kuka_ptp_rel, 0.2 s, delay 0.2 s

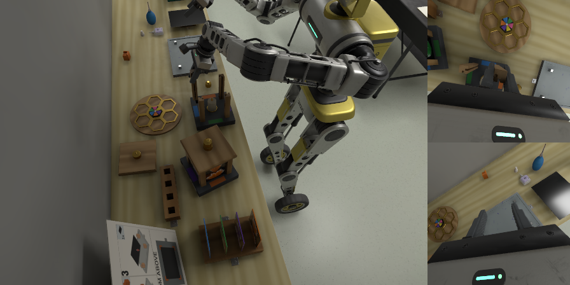R joints 11 42 17 119 -150 92 22, 469 -450 256, 66 -24 -71, -34 -94 0, 54. L joints 101 -7 -111 76 -98 69 89, 501 -92 200, 40 2 -92, 4 -100 0, 20. Torso joints 473. Base. Camera 543 707 972, -8 -53 -84, -99 16 -1

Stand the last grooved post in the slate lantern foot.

R: PTP_REL {A1 -0.12, A2 -0.01, A3 0.17, A4 -0.01, A5 0.08, A6 -0.07, A7 -0.08}
L: PTP_REL {A1 -0.46, A2 -0.75, A3 -0.23, A4 -0.56, A5 -0.24, A6 -0.10, A7 0.34}
L: GRIP(0.0)
